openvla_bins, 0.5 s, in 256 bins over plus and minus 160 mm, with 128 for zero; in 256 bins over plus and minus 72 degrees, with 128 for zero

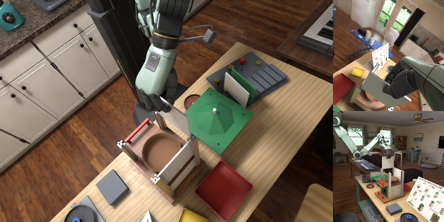R 3 -20 567, 23 55 81, -65 70 -29, 0, tips 20 45 149, 27 65 149, 6 64 149, -16 66 146. Base. Camera 915, -18 -50 -85

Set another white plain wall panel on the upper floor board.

129 130 132 128 128 128 0 128 128 128 128 128 128 128 128 128 128 128 128 128 128 128
